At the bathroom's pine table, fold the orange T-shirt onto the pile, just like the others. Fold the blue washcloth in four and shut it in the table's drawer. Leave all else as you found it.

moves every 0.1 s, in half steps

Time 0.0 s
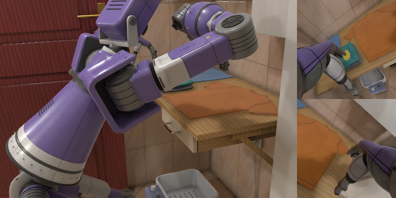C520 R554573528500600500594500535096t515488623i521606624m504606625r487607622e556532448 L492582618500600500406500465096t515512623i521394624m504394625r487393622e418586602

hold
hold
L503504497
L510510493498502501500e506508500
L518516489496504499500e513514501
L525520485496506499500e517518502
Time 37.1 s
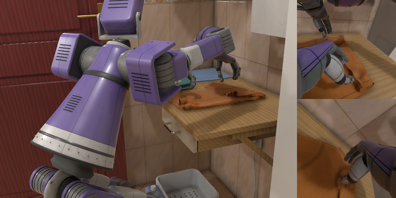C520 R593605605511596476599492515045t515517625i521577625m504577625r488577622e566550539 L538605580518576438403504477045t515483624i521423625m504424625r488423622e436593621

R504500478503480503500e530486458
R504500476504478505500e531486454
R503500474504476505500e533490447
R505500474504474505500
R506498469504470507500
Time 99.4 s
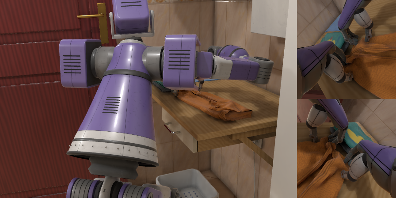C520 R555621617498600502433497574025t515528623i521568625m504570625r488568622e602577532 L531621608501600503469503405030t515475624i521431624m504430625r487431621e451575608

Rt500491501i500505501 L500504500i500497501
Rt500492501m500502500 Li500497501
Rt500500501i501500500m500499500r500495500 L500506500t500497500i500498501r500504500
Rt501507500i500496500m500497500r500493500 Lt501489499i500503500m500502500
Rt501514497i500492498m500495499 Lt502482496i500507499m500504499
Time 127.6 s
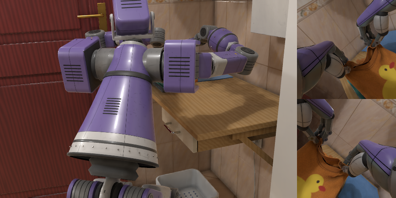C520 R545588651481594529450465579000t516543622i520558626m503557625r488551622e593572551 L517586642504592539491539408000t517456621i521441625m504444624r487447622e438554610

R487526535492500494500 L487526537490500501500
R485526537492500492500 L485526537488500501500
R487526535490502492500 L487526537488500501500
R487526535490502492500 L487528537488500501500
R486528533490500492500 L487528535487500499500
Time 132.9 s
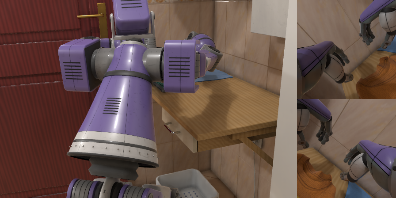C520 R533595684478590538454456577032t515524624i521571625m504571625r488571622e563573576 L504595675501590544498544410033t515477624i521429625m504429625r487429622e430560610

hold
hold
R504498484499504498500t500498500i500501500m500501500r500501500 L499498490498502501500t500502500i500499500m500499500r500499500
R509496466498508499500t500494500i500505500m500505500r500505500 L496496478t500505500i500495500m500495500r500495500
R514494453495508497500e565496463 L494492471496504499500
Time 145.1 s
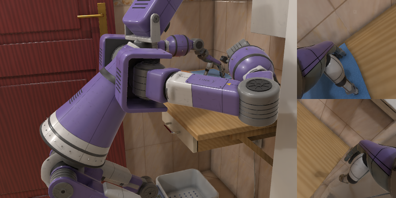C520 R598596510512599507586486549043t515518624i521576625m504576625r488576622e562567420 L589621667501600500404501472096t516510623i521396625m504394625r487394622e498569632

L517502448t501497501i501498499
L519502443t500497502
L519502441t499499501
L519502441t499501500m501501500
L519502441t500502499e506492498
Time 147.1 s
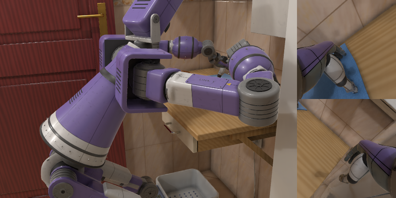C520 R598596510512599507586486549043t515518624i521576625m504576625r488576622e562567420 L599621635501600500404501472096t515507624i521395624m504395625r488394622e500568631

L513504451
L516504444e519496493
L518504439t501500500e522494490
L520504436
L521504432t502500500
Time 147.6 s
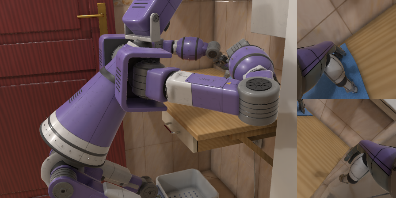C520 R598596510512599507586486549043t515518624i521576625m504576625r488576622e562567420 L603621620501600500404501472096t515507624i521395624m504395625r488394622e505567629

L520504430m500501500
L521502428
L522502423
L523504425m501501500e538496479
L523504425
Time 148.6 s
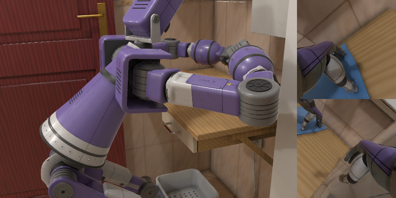C520 R598596510512599507586486549043t515518624i521576625m504576625r488576622e562567420 L614621583501600500404501472096t516507624i521395624m504395625r488394622e524568617

L518502439
L516504446
L514504453
L513502457
L510502462
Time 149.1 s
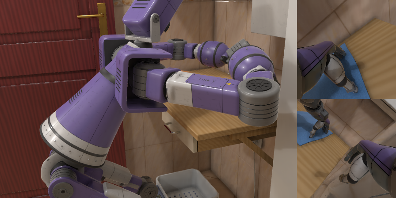C520 R598596510512599507586486549043t515518624i521576625m504576625r488576622e562567420 L617621570501600500404501472096t516507624i521395624m504395626r488394622e532568609

L508504475m501501500
Lt500499500
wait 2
L500502500
hold
L500500500
L499492502
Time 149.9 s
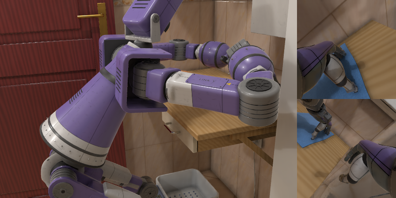C520 R598596510512599507586486549043t515518624i521576625m504576625r488576622e562567420 L618621568501600500404501472096t516506623i521395624m504395625r488394622e533568607

L497480503t500498501i500503501m501504500r500503500
L492474508t499500501i500502501m500503500
R499500502 L487474514500502500500t499499501i500505501m499505500r500505500e488480516
R495502512500502500500 L481482522m499503500r500504500
R492504523498504501500 L475488530499500498500t500497500r500501500
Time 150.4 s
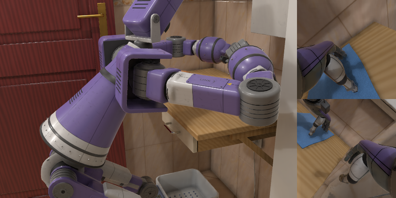C520 R597596511512599507586486548043t515518624i521576625m504576625r488576622e563567421 L615615572501600500404501473089t515505625i521401626m504401625r488400622e531565610

R489506534499506502500 L468492536t500499500r500504500
R488508539499508502500 L465492539t500494501i500503501m500502500r500506500
R486508541499508502500 L465492539502500499500t500499500i500502500r500501500
R484508546499508502500 L463490539t500496500i500507500m500505500r500504500
R483510550499508502500 L462490542499498498500i500508499m500505500r500504500
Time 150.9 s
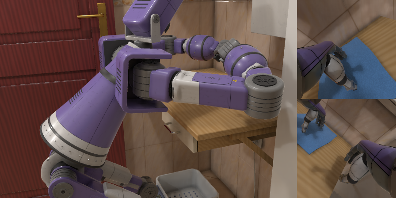C520 R594598522510599505590489542043t515518624i521576625m504576625r488576622e569568433 L605613582503600501404503473080t515500625i521406626m504405625r488404622e521564620

R482512555499508502500e524498566 L460490544499498498500t500495499i500504499m500507500r500507500e451490534
R487516558499508502500 L461492546t500497500i500504500
R494520560499508502500 L461490546502500499500t500495500i500506500m500505500r500504500
R498524559499508502500 L460490544t500495500m500505500r500504500
R498522559500506500500 L462492542499500498500t500493500i500505500m500505500r500506500
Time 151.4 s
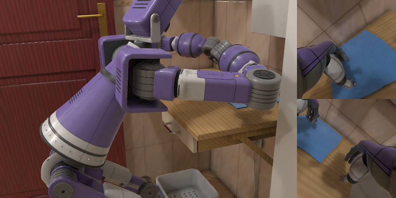C520 R592603538508600503593491536043t515518624i521576625m504576625r488576622e575570451 L595610594504600501404505472064t515494625i521415625m504413625r488412622e507563628

R496524559500506500500 L459498540499500498500t500496500i500505500m500505500
R498522559501506502500e504506561 L459506538t500496500i500505500m500505500r500504500
R500522558501506502500e503502562 L460510536t500496500i500505500m500505500r500505500
R499522556500506500500 L462510535502498499500i500505500m500505500r500505500
R497520551500506500500 L463510533t500496500m500505500r500505500
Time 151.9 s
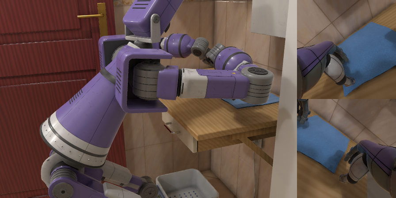C520 R591609553507600502595493531043t515518624i521576625m504576625r488576622e576572468 L585612604506600502404506471051t515487625i521423625m504420625r488420622e494564634

R500522544 L467508530499500498500t500496500m500504500r500504500
R504526536500502500500 L473512524t500496500m500503500
R507530527 L481518516500500500500t500499500i500501500m500501500
R508530521 L488526510t500492499i500506499m500503499
R507526517500500500500 L493526506t500498500i500501500m500501500e490500503
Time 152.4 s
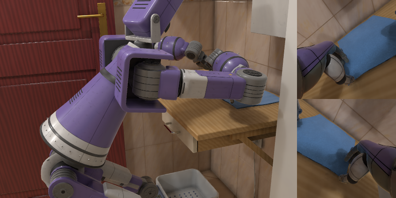C520 R593616561507600502595493529043t515518624i521576625m504576625r488576622e575575477 L579617609506600502404507471040t515481624i521427625m504425625r488423622e485566636

R503514510 L497516503i500499500
R501504504 Lm500499500
Lm500499500
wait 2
R499504498 L498502499
R499506498 L498506499
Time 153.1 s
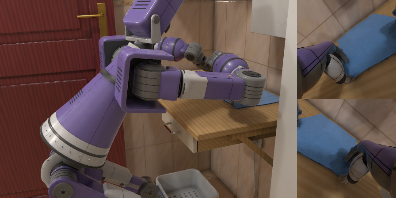C520 R593618562507600502595493529043t515518624i521576625m504576625r488576622e575577478 L579618609506600502404507471042t515482625i521424625m504424625r488423622e485565636

R500508500 L498508499
R500508500 L497508497
R498508499501500498500 L495508497
R498508499e499498496 L496506499501498502500
L498504499
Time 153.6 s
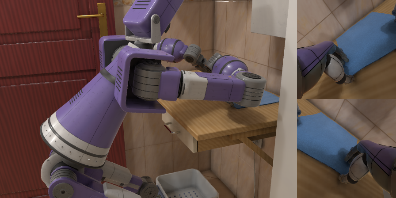C520 R593620561508600502595492529043t515518624i521576625m504576625r488576622e575578477 L578620609506600502405506471042t515482625i521424625m504424625r488423622e485566636

L500502500500500500500
L500502500
hold
hold
R500502500 L500502500
R500504500 L500504500
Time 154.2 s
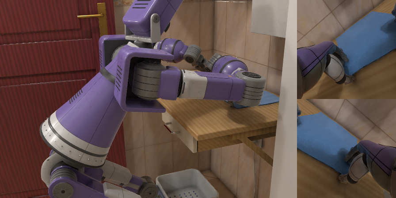C520 R593620561508600502595492529043t515518624i521576625m504576625r488576622e575577477 L578620608506600502405506471042t515482625i521424625m504424625r488423622e485566636

R500506500 L500506500
R502506499 L502506499
R502508499 L500506500
L500508500
hold
Lt500501500
Rt501500501
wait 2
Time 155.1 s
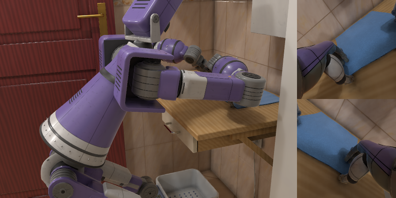C520 R593621561507600503595492529043t515518625i521576625m504576625r488576622e574578477 L578621608506600502405506471043t515482624i521424625m504424625r488423622e485566636

Rt501502500i500499500r500496500 L501506502t500499500r500505500
R502508501t501509499i500496500m500498500r500494500 L502506501t501491499i500504500m500502500r500506500
R504506501t501515497i500492499m500496499 L505506503t501485497i500508499m500504499
R507506502t502523495i500489498m500494499 L505506503t502477495i500512498m500506499
Rt501519495i500490498m500493499r500497500 L504504501t502480495i500512498m500507499r500503500
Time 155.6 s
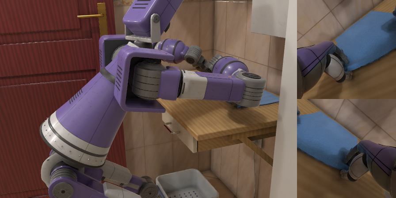C520 R594621562508600502595492529019t516535621i521567624m504571624r488571622e574578477 L579621609506600502405506471019t516465621i521433624m504429624r488429622e485566636

R502502501t501514496i500490498m500493499r500496500 L502504501i500510498m500507499r500504500
R502504501t501509497i500492498m500494499r500495500 L502504501t500492498i500508498m500506499r500506500
R504504501t501506499i500493499m500495500r500495500 L502504501i499506499m500505500r500506500
R504504501t500506499i500493499m500495500r500496500 L504506501t500495499i499507499m500505500
R504504501r500497500 L505506503t500494499r500504500
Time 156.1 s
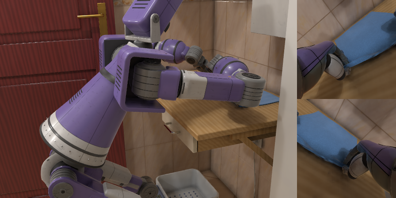C520 R594621562508600503595492529004t517543620i521561624m504564624r488564622e574578478 L580621609506600502405507471004t517458620i520440624m504437623r488437622e486566635

R504506501t500508498i499492498m500495499r500496500 Lt500493498i500508498m500504500r500503500
R507506502m500495499r500496500 L502506501t500492498m500504500r500503500
Rt501509497i499491497 L504506501t500491497i500509497r500503500
R506506500m500495499r500497500 L505506503i500510497m500504499r500503500
R506506500t501510496i500490497 L505508503t500490496
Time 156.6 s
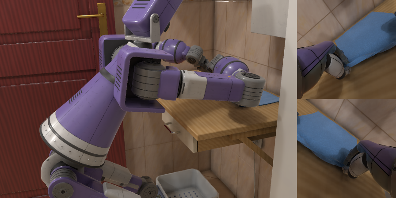C520 R595621562508600503595491529002t516543620i520560624m504561624r488559622e574578478 L581621609506600502405507471001t517457620i521440624m504441623r488441622e487566635

R506506500
R507506502r500499500 L505506503m500503499r500501500
Rt501511496i500489497m501496499r500499500 L505506503i499511496
R506506500m501495499 L507506502r500501500
R506506500r500499500 Lt500489496
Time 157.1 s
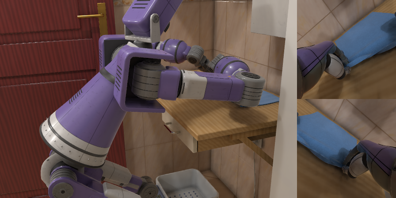C520 R596621563508600503595491529002t517543621i521559625m504560625r488557622e574578478 L582621609506600502405507471001t517456620i520440624m504442623r488443622e488566635

Rt501512495i499489496m500495498r500498500
Rt501513495m500495498 L502506501
Lr500501500
L502508501m500503499
Ri499488496m500495498 L501508502i500512496
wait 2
R502502499t501513495r500499500 L498502501
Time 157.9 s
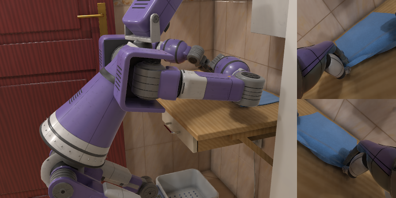C520 R596621563508600503595491529001t516543621i520559625m504559625r488555622e574578478 L582621610506600502405507471001t517456621i521439625m504442624r488444622e488566635

R499496498m500494498 L496496501500500500500
R498490499 L496490499m500504499
R497484497t501514494i500487495 L493484498501500498500
R493480496499500498500r500499500 L493480496501500496500t500489496i499513496
R491480496i500486495 L491478496501500496500r500501500
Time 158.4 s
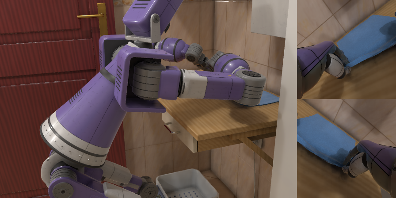C520 R595617562508600502595491529000t516543621i521559625m504557624r488554622e575577478 L581618609508600502405509471000t517456621i521439625m504442624r488444622e486566635

R489480497501500496500 L487478497501500496500
R486482495 L487480497t500488495i500514495m501505498r500502500
R486482495501500496500m501495498 L487482497501500498500
R489484497 L489484497501500496500
R491486496501500498500t501515494 L489486497t500487495
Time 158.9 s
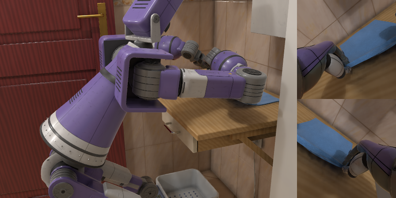C520 R592613561512599503595488529000t516543622i522559625m504557625r488554622e575575478 L577613608512599503405513471000t518456621i521439625m505442624r488446622e482565636

R493490498501500498500 L491490496501500498500
R496494499 L496494499
Rm500495498r500499500 Li499515495
Ri499486495
hold
Lt500487494m500506498r500501500 B499500500
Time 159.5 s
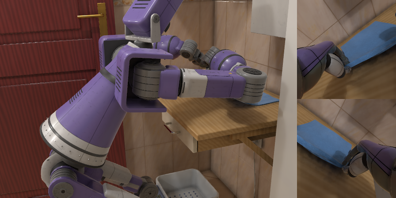C520 R591612561513599504595487529000t516543622i522558625m504557625r488553622e575574477 L577612608513599504405513471000t518456622i521439626m505442624r488446622e481565636

Rt501516493m500494497 B492498500
B479493500
Lt500486494 B464489499
Rr500499500 Li499515495 B452485499
B445483499
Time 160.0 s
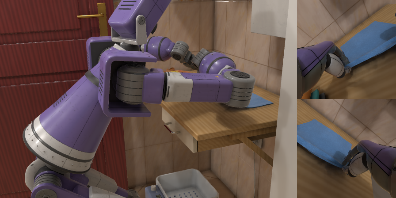C520 R577612552512599504595487529000t516543622i522558625m504557625r488552622e563574470 L562612599513599504405513471000t518456622i521440626m504443625r488447622e469565629

L498498499 B445483500
Lr500501500 B449485500
Li499516495 B458488499
Li499516494 B469491499
Lm500506498 B486495500
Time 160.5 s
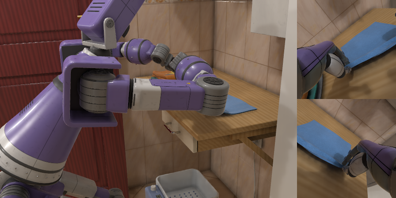C520 R557611538513599504595487529000t516543622i522558625m504557625r488552622e542574456 L542611586513599504405514471000t518456622i521440626m504443625r488448622e448565615

Lt500484494
hold
Lt500484493m500506497
R498498499 Li499517494m500507497r500501500
Lt500484493
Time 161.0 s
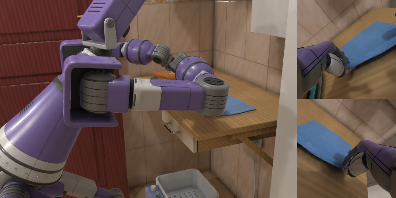C520 R558611539513599504595487529000t516543622i522558625m504557625r488552622e541574455 L543612586513599504405513471000t518456622i522440626m504443625r488448622e447565614

hold
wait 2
R498494499 L498494499r500501500
R495488497 L493490498
R491484496499500502500 L491484496499500502500
R489482497 L490482494
